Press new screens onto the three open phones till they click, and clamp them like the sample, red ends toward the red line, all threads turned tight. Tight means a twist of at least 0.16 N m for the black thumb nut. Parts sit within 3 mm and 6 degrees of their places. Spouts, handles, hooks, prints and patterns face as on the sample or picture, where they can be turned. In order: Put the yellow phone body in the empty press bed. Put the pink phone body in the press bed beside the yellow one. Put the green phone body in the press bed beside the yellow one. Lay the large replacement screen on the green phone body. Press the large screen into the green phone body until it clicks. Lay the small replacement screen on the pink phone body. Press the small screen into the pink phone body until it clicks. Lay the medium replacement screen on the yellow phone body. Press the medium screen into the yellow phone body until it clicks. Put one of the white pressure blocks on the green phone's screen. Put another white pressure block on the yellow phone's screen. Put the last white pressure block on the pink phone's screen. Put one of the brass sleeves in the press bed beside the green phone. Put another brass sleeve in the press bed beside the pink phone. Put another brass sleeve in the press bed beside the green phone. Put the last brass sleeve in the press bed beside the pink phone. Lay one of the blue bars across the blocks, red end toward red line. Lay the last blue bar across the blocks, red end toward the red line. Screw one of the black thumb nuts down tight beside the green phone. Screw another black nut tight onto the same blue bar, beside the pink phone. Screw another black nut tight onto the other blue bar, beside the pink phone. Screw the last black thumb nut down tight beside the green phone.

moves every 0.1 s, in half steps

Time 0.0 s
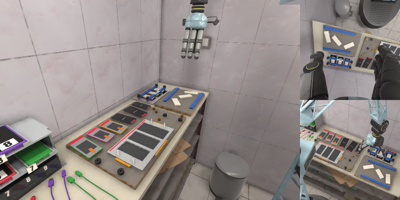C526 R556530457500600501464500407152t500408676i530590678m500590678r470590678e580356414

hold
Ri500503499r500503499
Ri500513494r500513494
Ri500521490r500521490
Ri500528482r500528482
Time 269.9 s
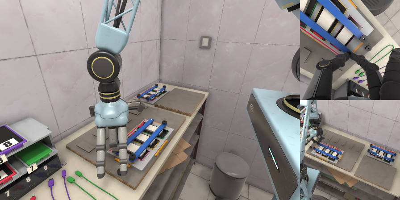C526 R472593353501600500512500401000t500487676i530621660m500510679r470624657e524421353

R497502501500590500500t500501499m500496498
R496504502500606500500t500510496i500501499m500484492r500498502
R496504502502610501500t500517491i500497502m500472484r500494505
R498502503501610498500t500522488i500493505m500466479r500491508
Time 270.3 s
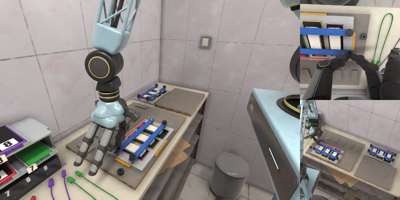C526 R472593353500600500447500415000t500487676i530620662m500509678r470623659e522420346

R498502503501608498500i500492506r500491507
R499502504500608500500i500495504m500466480r500492506e485502448
R501502503502608501500i500498501r500492506
R501502503503608499500r500492505
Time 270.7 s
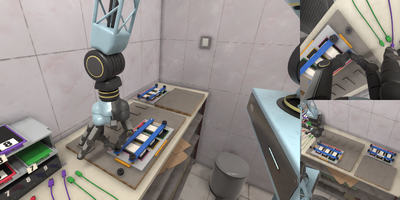C526 R471593354500600499401500484000t500487676i530607671m500509678r470612668e519420336

R501502503503606499500r500492505
R502502504501606498500
R502502504501606498500i500504497r500494503
R503502502501606498500r500494503
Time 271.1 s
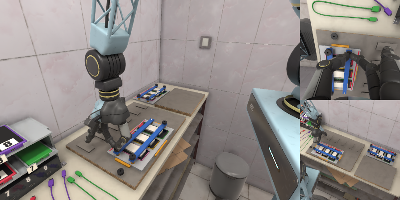C526 R471593355500600499416501555000t500487676i530603673m500509678r470603672e517422327

R503502502503608499500
R504502501503608499500r500495503
R504502501500606500500r500495502
R504502501500606500500
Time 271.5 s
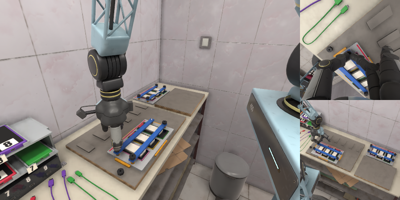C526 R472593355499600500467500594000t500487676i530602674m500509678r470598675e515424317

R504502501501604498500
R504502498501594498500r500498501e486522439
R504502498500580500500
R502502497500566500500
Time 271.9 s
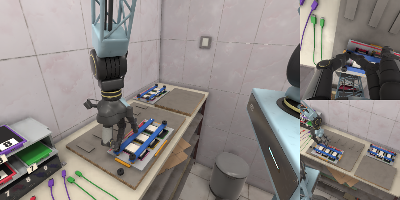C526 R473593355499600500536500593000t500487676i530602674m500509679r470595676e513427307

R501502498500550500500
R501502498500528500500
hold
hold
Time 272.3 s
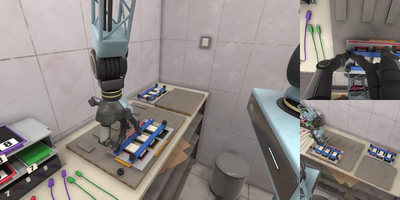C526 R473593355499600500551500586000t500487676i530602674m500510679r470594677e513428304

R500500500500500500500
hold
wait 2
Ri500506497
R501500498t500519490m500470482r500504498
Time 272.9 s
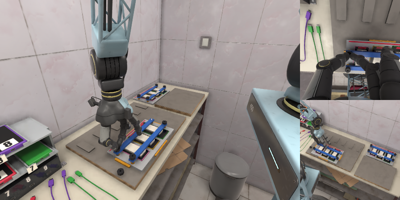C526 R473593355499600500550500586000t500487676i530603674m500510679r470594677e513428304

R501502498t500509495i500512492m500485491r500516491
R501502498498500499500t500498499i500516488m500501498r500517491
Rt500495500i500512491m500506499r500526483
R501500498t500494501m500507500r500518487
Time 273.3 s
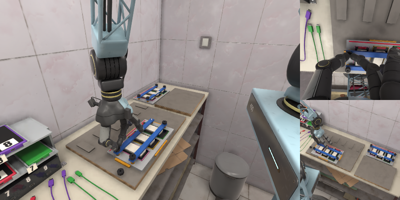C526 R473593355500600500550500587002t500486675i530617664m500511677r470612667e512428304

Ri500505496m500507501r500512490
Rm500503501r500505495
Rt500499500i500505496
Ri500505495m500499500
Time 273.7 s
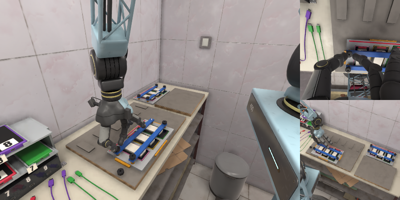C526 R473593355500600500550501586012t500482676i530621661m500517678r470624657e512428304

R501498498t500501500m500498500
R505486486t500503499i500502498m500495498r500499501
R507476473500498500500t500501500i500503497m500499500r500501500
R508478471502490501500i500503497
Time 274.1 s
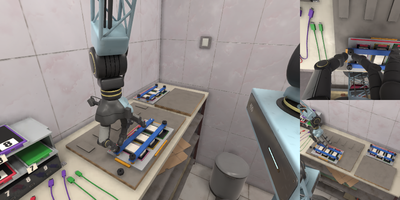C526 R473591352499600499550501587008t500483676i530620661m500514677r470624657e515426302

R506490477501478498500
R504498481501462498500i500503497r500499501
R504498483500448500500i500503497
R504498483499430502500i500503497
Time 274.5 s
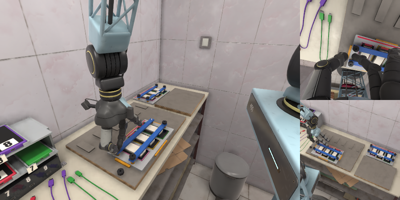C526 R474590348500600501532500595009t500483676i530618663m500515678r470625657e518423302

R505500482498418499500i500503497
R505500479498412499500
R506500477500414500500i500505496
R505500482500424500500
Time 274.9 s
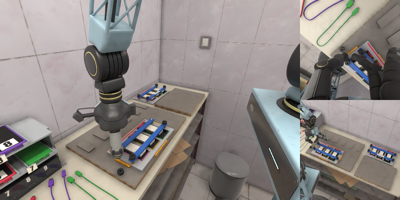C526 R476589344500600500467500594009t500483676i530616664m500515678r470625657e521419310

R504502483498436499500e506492519
R502502487498452499500i500505496e504496515
R502504490499466502500i500504496e502498511
R505512482499482502500e495502504
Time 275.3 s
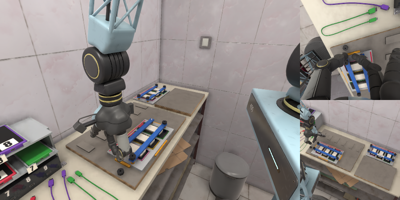C526 R476590341500600500435500576009t500483676i530622660m500515678r470625657e522418313

R508522474i500504496e488508496
R505520482i500503497e489510495
R503508492e496504499
Re501500503
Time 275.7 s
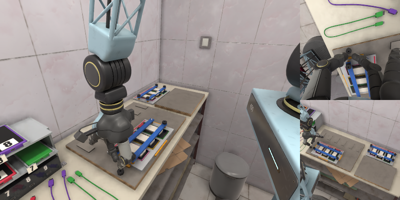C526 R477593337500600500433500574009t500483676i530620661m500515678r470625657e520420312

Ri500503497
R500500500500498500500
R500504500500486500500i500503497
R500508500500472500500i500503497
